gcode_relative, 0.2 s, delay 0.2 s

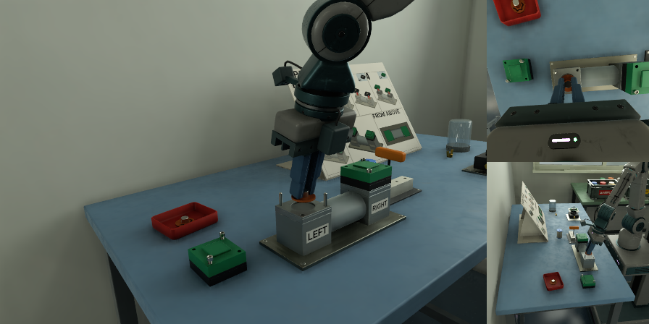R 405 234 98, 27 -1 -96, 2 -100 1, 13. Base. Camera 44 563 275, 82 -51 -26, -55 -83 -6

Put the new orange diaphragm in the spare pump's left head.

G91 G1 X-0.2 Y0.1 Z-3.3 A0.0 B0.0 C0.0 S0.3
